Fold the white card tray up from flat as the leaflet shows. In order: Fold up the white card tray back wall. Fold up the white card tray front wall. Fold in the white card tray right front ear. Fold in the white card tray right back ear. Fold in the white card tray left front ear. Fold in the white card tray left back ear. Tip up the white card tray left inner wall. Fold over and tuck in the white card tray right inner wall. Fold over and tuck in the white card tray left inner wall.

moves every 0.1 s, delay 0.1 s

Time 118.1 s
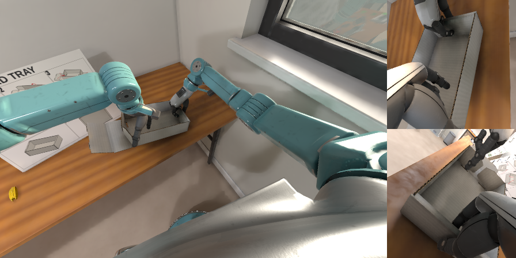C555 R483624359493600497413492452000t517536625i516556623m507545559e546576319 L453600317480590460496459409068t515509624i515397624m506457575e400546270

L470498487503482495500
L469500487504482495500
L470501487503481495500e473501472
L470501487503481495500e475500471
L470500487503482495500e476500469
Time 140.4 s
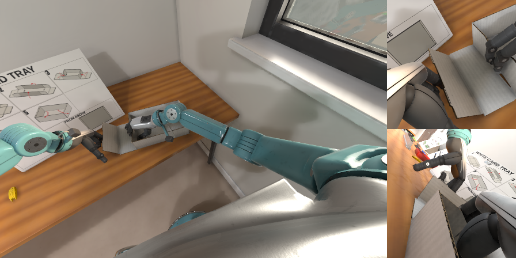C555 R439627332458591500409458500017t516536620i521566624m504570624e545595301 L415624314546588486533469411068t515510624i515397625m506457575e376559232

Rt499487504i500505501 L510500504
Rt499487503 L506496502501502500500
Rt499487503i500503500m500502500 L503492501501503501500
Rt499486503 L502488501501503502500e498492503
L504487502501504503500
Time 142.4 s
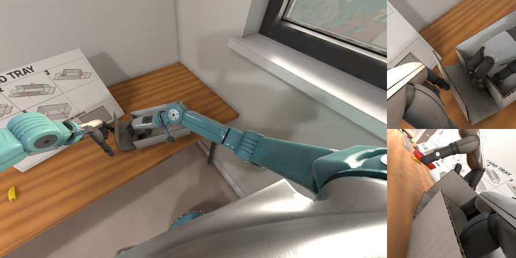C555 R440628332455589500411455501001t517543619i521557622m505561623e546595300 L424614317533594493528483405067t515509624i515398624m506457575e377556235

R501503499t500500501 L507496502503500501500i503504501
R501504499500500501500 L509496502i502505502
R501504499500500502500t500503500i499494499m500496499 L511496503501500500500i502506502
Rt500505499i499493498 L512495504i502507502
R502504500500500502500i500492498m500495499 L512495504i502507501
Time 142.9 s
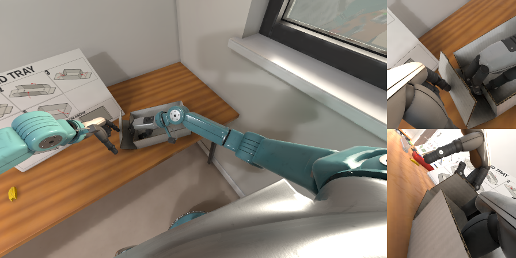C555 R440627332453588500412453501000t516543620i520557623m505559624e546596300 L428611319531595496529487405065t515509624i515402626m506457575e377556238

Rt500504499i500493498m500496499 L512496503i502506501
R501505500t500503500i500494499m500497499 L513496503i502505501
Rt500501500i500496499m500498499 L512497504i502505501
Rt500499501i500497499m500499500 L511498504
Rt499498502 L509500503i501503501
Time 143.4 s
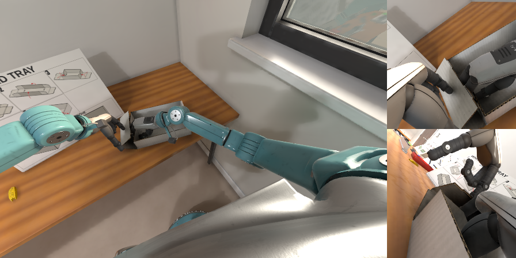C555 R440627332452588500412452501000t517543620i521557624m504559624e547596300 L433609321531595496529487405062t515510624i516409627m506457575e379557241

Rt499497502i500498500m500499500 L508500502i501501500
L507501502
Rt499496502 Li502500500
R500505499t499495502m500500499 L504503501
Ri499497499 Li503499501
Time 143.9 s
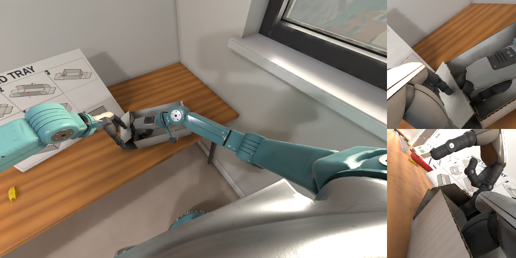C555 R441627332452588500412452501001t517543620i521559624m504559625e547596300 L435608322531595497530487405061t515510624i514410627m506457575e380557243

Rt499494503
Rt499495502i500496499 Li504499500
Rt499497502i500494499m500499500 Li504498500
Ri500494498 L499504499499503499500i505497500e498496498
L492503498499505499500
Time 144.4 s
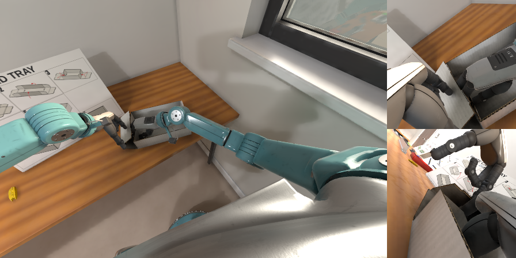C555 R441627332452587500413452501001t517543620i521559624m504559625e547596299 L435608321531595497529487405061t515510624i515410627m506457575e380556243

Ri500495499 L484505497499505499500i504497500
L479509495i502497499
L476511494i501496499
Rt499496501i499497499 L474513494497501499500i501497500
R501504500t500498501i500498500 L472514494495502499500
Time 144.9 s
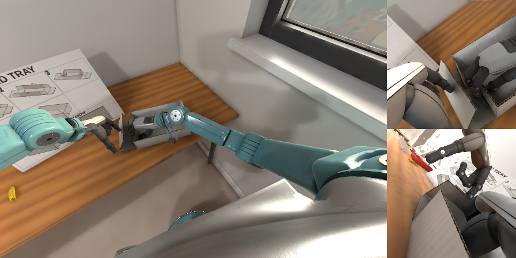C555 R440627332452588500412452501001t516542620i521558624m504560625e547596300 L424612319532595494525485404063t515510624i519405627m506457575e376555236

R501501500t500501500i501500500m500500501 L472514494493503498500
R501497500499500500500t500499500i500501500m500501500 L478511495494502498500i500501500
R500493500t500498501i500501500m500502500 L489505498i497496499
R498488500500500501500t501500500i499500500m500500499 L497501500499500500500i496493498
R496484499t500499500i500501500m500501500 Li497493498
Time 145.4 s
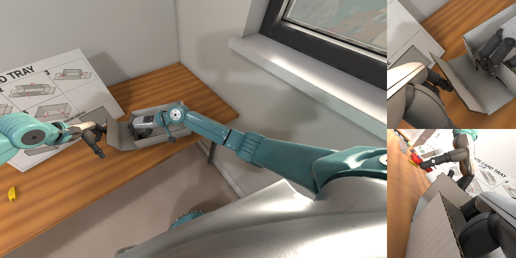C555 R440625332452588499412452501005t516540621i521560625m504561625e547596300 L415616316534593486522478405065t515510624i517402626m506457575e375555233

R495480498t500495500i500505500m500505500 L500500500
R495476498t499485502i500510500m500510499
R499471500t499490502i500505500m500506500
R506465503500499498500t499487503i500508501m500508501
R518470508501498494500t500485502i500511501m500510501
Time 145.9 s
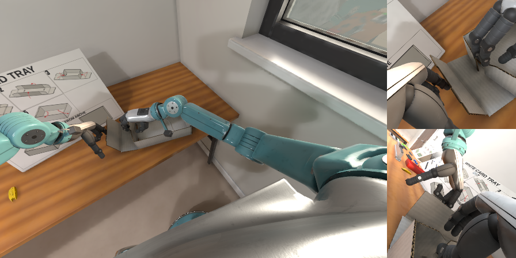C555 R439613332452588499412452501025t515529623i521568625m504569625e546594302 L415616316534593486522478405067t515510624i516398625m506457575e375555233

R530483513501496490500t500482501i500516500m500515500
R539496516501495488500t500485500i500514500m500513500
R541501517501494487500
R541502517501494487500m500503500
R541502518501494487500
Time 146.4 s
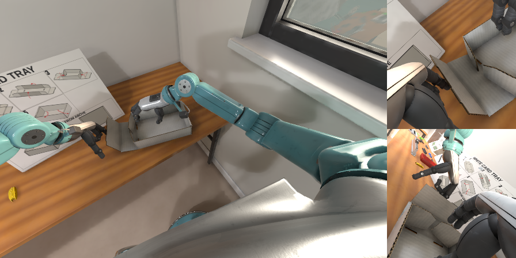C555 R459607340472596499404472492064t515508624i521586625m504587626e557585312 L415616316534593486522478405067t515510624i516398625m506457575e375555233

R540505517501494487500
R538510516501494486500
R529520512501494486500
R517533508501495487500
R506537503501496490500
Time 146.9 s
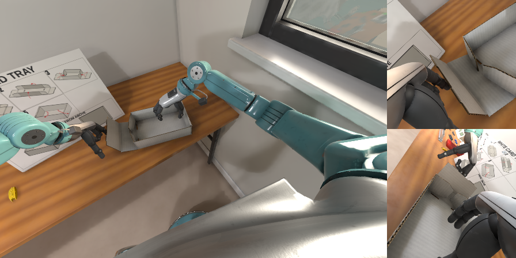C555 R477616347495600499402495481064t515507624i521587625m504587625e561580316 L415616316534593486522478405067t515510624i516398625m506457575e375555233

R501532501
R500523500
R500517499
R500514499
R500514500
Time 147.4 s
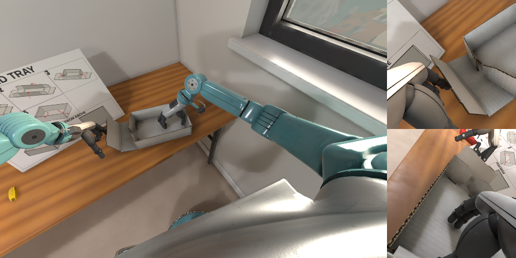C555 R477627347499600499402499480064t515507624i521587625m504586625e558582315 L415616316534593486522478405067t515510624i516398625m506457575e375555233

R501515500500500499500
R502515500
Rm499503501
hold
Rt499503501
Rm499504501
hold
Ri500501500m499505501 L499501502
Rt499504500 L499501503
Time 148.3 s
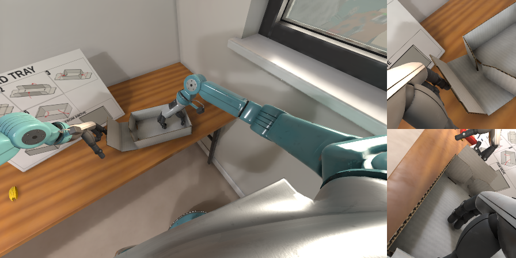C555 R476627348500600500402500479065t516506625i521586625m504585625e557582315 L415616316534593486522478405067t515510624i516398625m506457575e375555234

hold
Rt498504500m499505501
hold
hold
Rm499505502 L502509502497497494500
Rm499506502 L505517502495494488500
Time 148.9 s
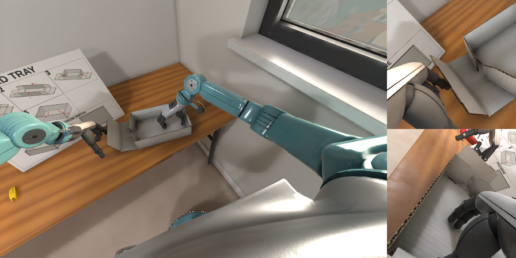C555 R476627348499600500402500480065t516506624i521587625m504586625e557582315 L415617317534593486522477405067t515510624i516398625m506457575e376556234

Rt498504501 L506520503497493487500
L506517504500495490500
R502516500t498505500 L507511504501497492500
Rm499507501 L508505504501499494500
L506499504501500497500
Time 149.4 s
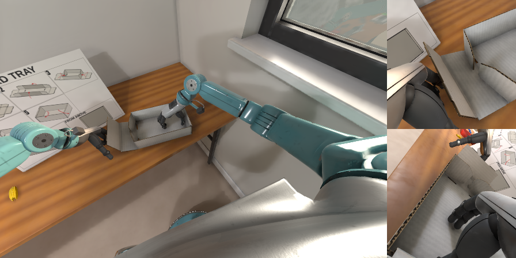C555 R476627348499600500402500480065t516506625i521587625m504586625e558582315 L420624318552584487525470408067t515510624i516398625m506457575e377561234

Rt497505500 L504496503501502500500
Ri500499500 L503493503e499494503
Rm499507502 L503491503501502500500
L504490503502502501500
L506491503502502502500
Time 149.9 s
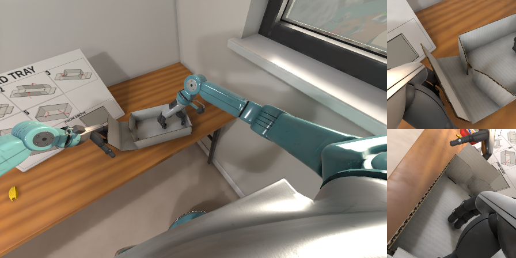C555 R476627348499600500402499480065t516506624i521587625m504586625e558582315 L422620319553584487522472407067t515510624i515398625m506457575e377559235

Rt497506500m499508502 L504495503501501502500
hold
L501499502i502500500
Ri500499501 Li503500500
Rm499509502
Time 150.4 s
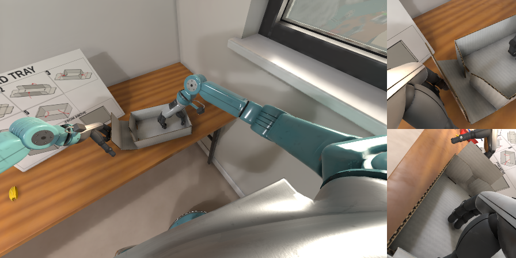C555 R477627348499600500402499480065t516506624i521587625m504586625e558582315 L423619319551585488522473406068t515509624i513397624m506457575e377558235

L502499503501501500500
Ri500498500 L504497503502501502500i503500500
L505496504503501503500i504500500
Rt496507500 L506497503503502503500i503501500
L506498503503502502500i503503501
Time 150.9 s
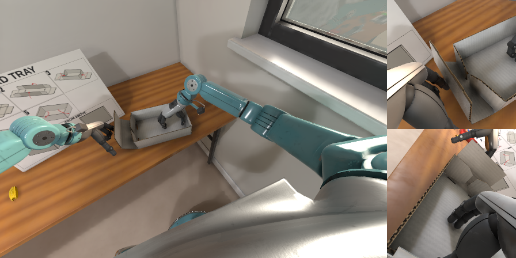C555 R477627348499600500402499480065t516506624i521587626m504587625e558582315 L425617319547588490522477405067t515509624i515398624m506457575e377558236

L506498503502501502500i502504502
L506498503502500502500i502506502
Ri499499499 L506499502501500502500i502508502
Rm499509501 Li502508502
Li502507502
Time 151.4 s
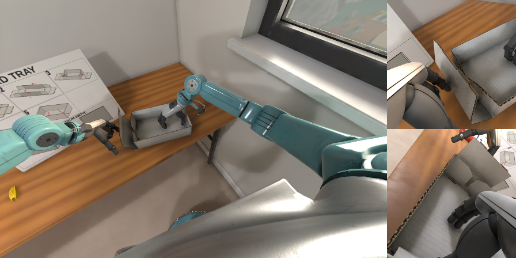C555 R477627348499600500402499480064t515507624i520585625m504587625e558582315 L427616320544590493524481405064t515509624i516404626m506457575e377558236

Ri500501500 Li502506501
Rt496507501
L501502502500501500500t500497500i501506501
L502501503502505503500
L504500504504510507500t500497500i500501501
